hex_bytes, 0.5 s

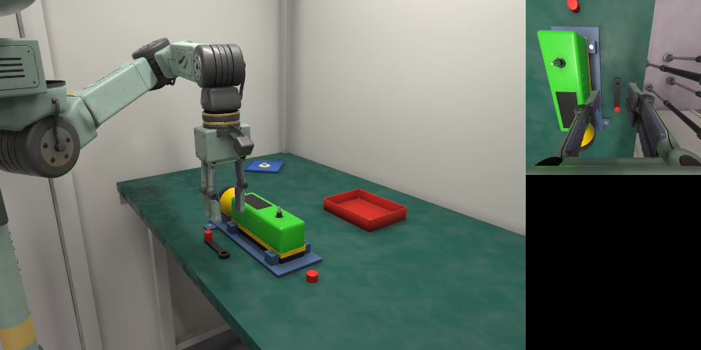R -70 274 656, 1 100 0, -84 1 -55, 43. Base. Camera 376, 0 31 95, 100 2 0

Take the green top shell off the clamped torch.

82A44E8057EC80281F68B800800800
